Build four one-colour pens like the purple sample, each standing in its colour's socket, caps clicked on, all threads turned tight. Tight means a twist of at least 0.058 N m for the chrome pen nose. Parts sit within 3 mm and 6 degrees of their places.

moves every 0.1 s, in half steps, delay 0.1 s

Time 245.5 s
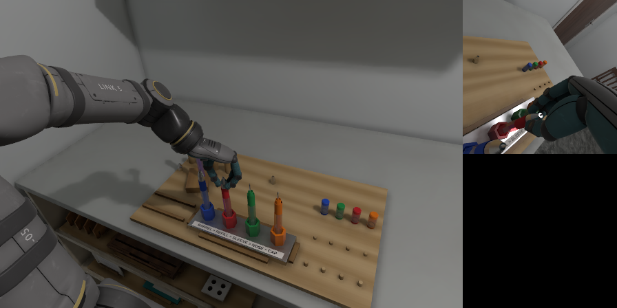C536 R489599360500600500599500488006t513529604i520549605m505548605e442521291

R503500501500508500500i498490496m500491496
R503498501500534500500t503518493
R503498501500560500500t503514495i498491497m499492497
R503500501500574500500t503512496i498493497m499493497
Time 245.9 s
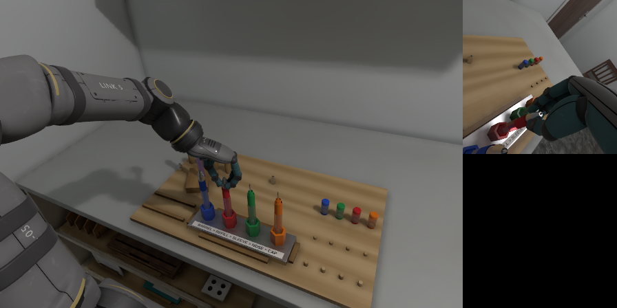C536 R489598360500600500597500476005t511531604i520548605m506548605e440522293

R503500501500578500500
R502500499501578502500
R500500500501570502500t505514495i499494498e492536564
R500500500499544503500
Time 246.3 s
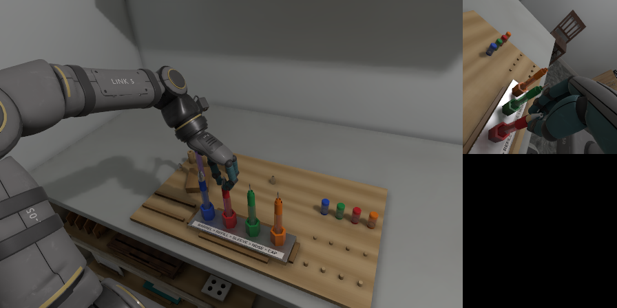C536 R489599360500600500573500432005t510530604i520548605m505548605e433529308

Rt507515495i499494498m499492496
R502500499500504500500t507516494i498492497m499491495
Rt508518493i498491497m499490495
hold
Rt505512496i498494498m500494497
